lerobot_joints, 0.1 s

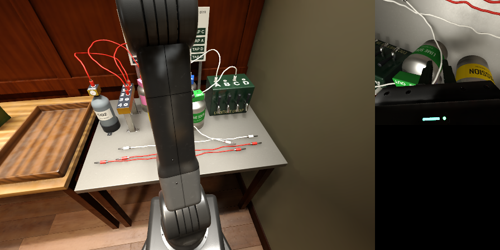R joints -13 24 104 -24 43 5, 517 -21 198, 25 -23 -94, -38 87 -31, 20. Torso joints 403. Base. Head -2 45. Camera -88 -3 697, 71 -3 -71, -4 -100 0
{"j1.pos": -12.8, "j2.pos": 23.7, "j3.pos": 104.1, "j4.pos": -24.2, "j5.pos": 43.3, "j6.pos": 4.7, "grip.pos": 18, "t1.pos": 403.1, "forward.pos": 0.0, "left.pos": 0.0, "turn_left.pos": 0.0, "pan.pos": -2.5, "tilt.pos": 45.0}

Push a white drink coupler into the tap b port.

{"j1.pos": -9.4, "j2.pos": 26.2, "j3.pos": 104.3, "j4.pos": -24.3, "j5.pos": 43.8, "j6.pos": -5.6, "grip.pos": 18, "t1.pos": 403.1, "forward.pos": 0.0, "left.pos": 0.0, "turn_left.pos": 0.0, "pan.pos": -2.4, "tilt.pos": 45.0}
